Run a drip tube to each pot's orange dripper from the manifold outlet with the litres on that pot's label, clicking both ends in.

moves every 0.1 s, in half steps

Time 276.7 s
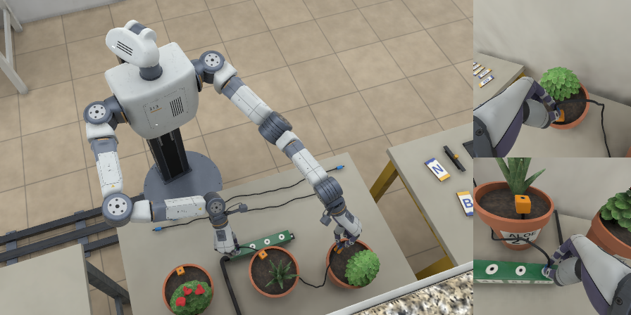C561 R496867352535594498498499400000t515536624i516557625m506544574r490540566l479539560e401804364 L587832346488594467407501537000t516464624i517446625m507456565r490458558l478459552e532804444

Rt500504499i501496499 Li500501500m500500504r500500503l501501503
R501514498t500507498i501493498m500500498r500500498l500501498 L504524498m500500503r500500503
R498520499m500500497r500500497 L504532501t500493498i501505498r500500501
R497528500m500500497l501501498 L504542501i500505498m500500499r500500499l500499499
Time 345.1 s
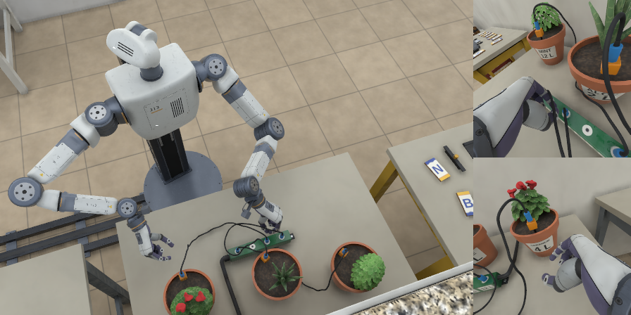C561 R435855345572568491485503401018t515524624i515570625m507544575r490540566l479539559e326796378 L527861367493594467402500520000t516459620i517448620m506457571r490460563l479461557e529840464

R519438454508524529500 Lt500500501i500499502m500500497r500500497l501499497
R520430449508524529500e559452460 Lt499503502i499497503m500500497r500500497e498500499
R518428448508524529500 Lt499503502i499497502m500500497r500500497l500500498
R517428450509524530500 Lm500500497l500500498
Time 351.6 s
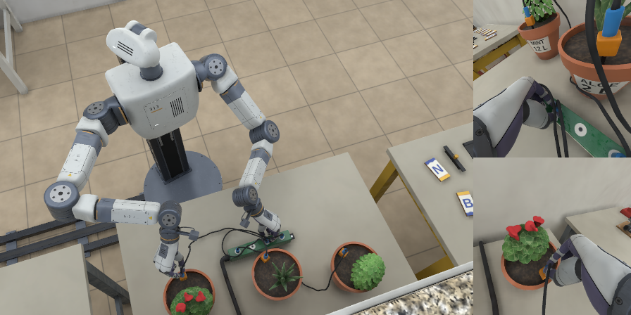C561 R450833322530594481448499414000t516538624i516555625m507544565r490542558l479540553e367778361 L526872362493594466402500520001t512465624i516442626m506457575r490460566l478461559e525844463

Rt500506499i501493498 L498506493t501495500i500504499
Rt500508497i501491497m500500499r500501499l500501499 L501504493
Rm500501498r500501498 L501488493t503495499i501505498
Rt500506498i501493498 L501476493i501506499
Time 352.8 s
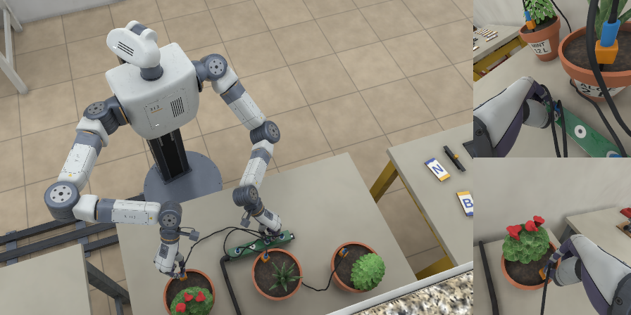C561 R450833322530594481448499415000t517538624i517554625m507545563r490543556l478541551e367778361 L526869362493594467402500520001t515465624i516442625m506457575r490460566l478461559e525843462

R498524499i501491497 L500500497t505514499i499486498
R498528499t499507498i500492498 Lt500510500i500488499
R498528499t499506498i500493498 L503500500t497504501i500492500
R501528498l501500501 L501498498t496495500i500497501
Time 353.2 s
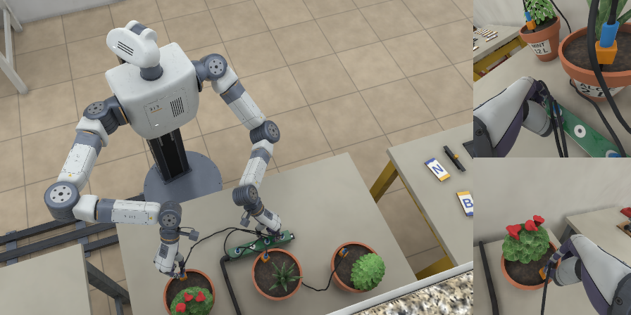C561 R450833322530593481448499415000t516538624i516555626m507545563r490543556l478541551e367778361 L526869362493594466402500520022t518479624i515427623m506457575r490460566l478461559e525843462

Rt499504499i501495498m500500501r500500501 L500494497t499480496i502514499m500500497r500500498l500500498
R498524499i501496499m500499503r500499502l501500502 L500492497t502468490i504529493r500500497l501500497
R498518499t499503499i500497499m500499504r500499503l500499502 L501492496t504467486i505533488m500500497r500500497
R501512498t499506498i501495498l500499502 L501492496t502481493i503518493m500500497r500500497l501499497
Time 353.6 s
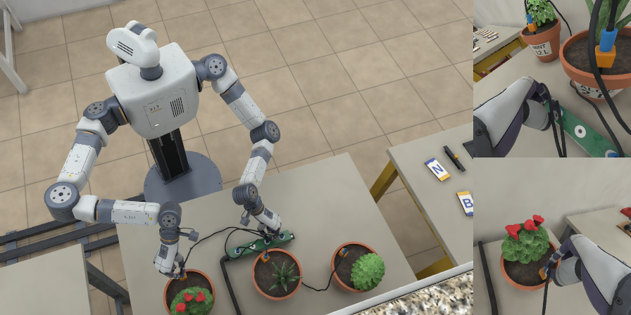C561 R450834322530594481448499415000t517537624i517555625m507544566r490542558l479541553e367779361 L526867363493594466402500520000t516458620i517443621m507457571r490460563l479461557e525843462

R502508497t499505499m500500501 Lt501491498i501509498m500500497r500500497
Rt499506499 L498496496t500498500i500502500m500500497r500500497l500500498
Rt499510497i501490497m500500499r500500499l501501499 Lt499507503i497493503m500500497r500500497l500500498
Rt500514495i502487495m500500498r500501498 L500502497t499510504i498490504m500500497l500499498
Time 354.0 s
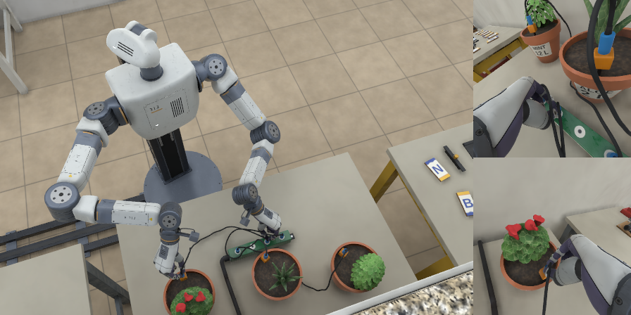C561 R450834322529594482448499414000t516537624i517555625m507544567r490542559l478540554e367778361 L526866362493594466402500520000t516457621i517444622m507456568r490460560l479460554e525842462

Rt500511496i502489496m500500497l500501498 Lm500499499r500498499l500499500
Rt500508497i501492497r500501498 Lt500504502i499497501m500500502r500499502l500500502
Rt499506498i500494498m500501499 Lt500500501m500500504r500500504l500501504
Rt499505499i500496499r499500500 L501502498i500501500m500500504
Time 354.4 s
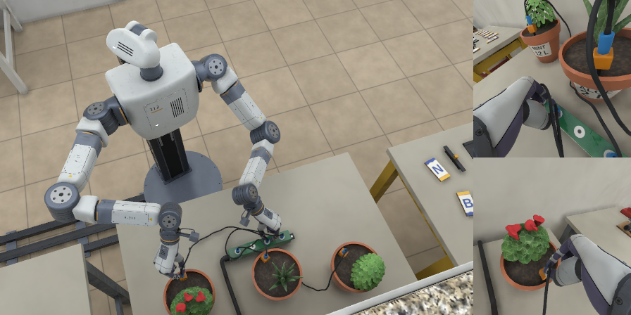C561 R450834322529594482448499415000t516537624i516554625m507544564r490543557l478541552e367778361 L526866362493594466402500520004t515466624i515436625m507456568r490459561l478460555e525842461

Rt499505499m500500502r500499502l501499501 L501502498m500500503r500500503
Rr500499502l501499502 Lt500498500i500501500m500500502l501500501
Rt499504499i500497499m500499503r500499502 Li500502500
Rt499503499r500499502l500500502 Lt500498499m499500501l500500501
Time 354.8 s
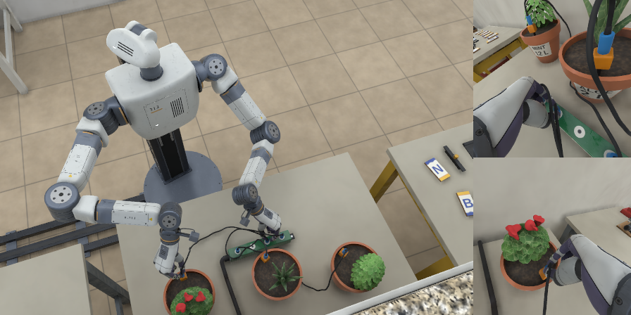C561 R450834322529594482448499415000t516537624i516554625m507544566r490542559l479540553e367778361 L526866362493594466402500520003t515465625i515437625m507456571r490459564l479460557e525842461

Ri500498499m499499503r500499502l500500502 Lt500498499
Rt499502500i500498500r500500502l500499502 Li500501500
Rm500500503r500500502l500499502 Lm500500501
Ri500499500r500500502
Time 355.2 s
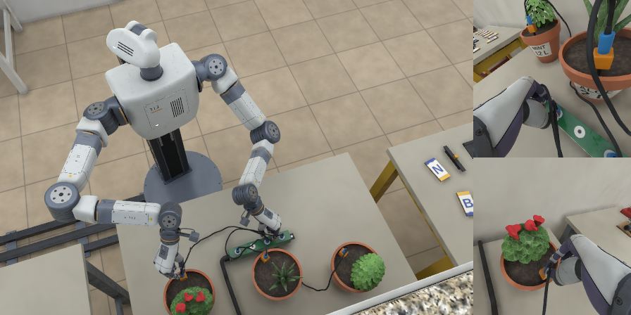C561 R450833322529594482448499415000t516536625i516555626m506543570r490541562l478539556e367778361 L526866362493594466402500520001t515463624i515439626m506457572r490459564l478460558e525842461

R501508498i500498499m500500502l501500502 Lt500504501i500497500r500500501
R501506498r500500501 Lt500513501i500490500m500500501r500500502l501500501
R501504498t499498499i500502500m500500501r500500502 Lt500517500i500487500m500500502l500500501
R500502500t499492500i499509501m500500502l500500502 Lt500514500i499488500l500500501
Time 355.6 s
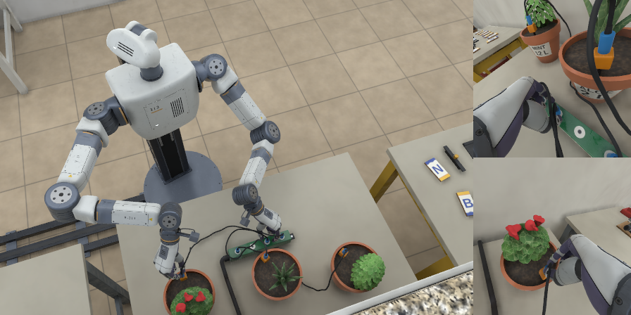C561 R450833322529594482448500414000t516535624i516556626m506543572r490541564l479539558e367778361 L526867362493594466402500520020t515477625i515428626m506457574r490459566l479461559e525842462

R499498502t499489500i499513500m500500502r500500502 Li499492499
R498494503t500490500i499512500m500500502 Lt500503500
R491486505 L500500500i500497500
R485482509
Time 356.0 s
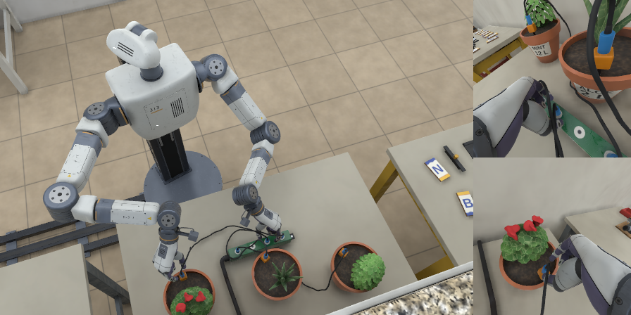C561 R449832322529594482448500415017t515525624i515569626m506543574r490541565l479539559e367778362 L526867362493594466402500520028t515482625i515422625m506457574r490459566l478461559e525842462

R478478515500498497500 Li500500501
R471480521498494493500e454492510
R466490527496488486500e432498515 Li500502500
R464506533495484481500
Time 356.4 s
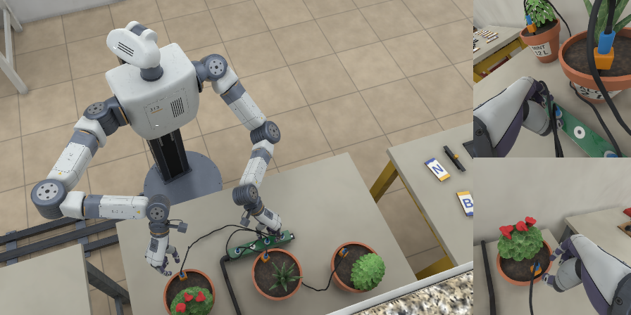C561 R444829327536592482453501412018t515524624i515569626m506543574r490541565l479539559e358777363 L526867362493594466402500520027t515482625i515423626m506457574r490459566l478461559e525842462

R464528543493480477500 Li501502500
R466548547493476474500 Li501501500
R469566552492476471500
R474574553492476471500
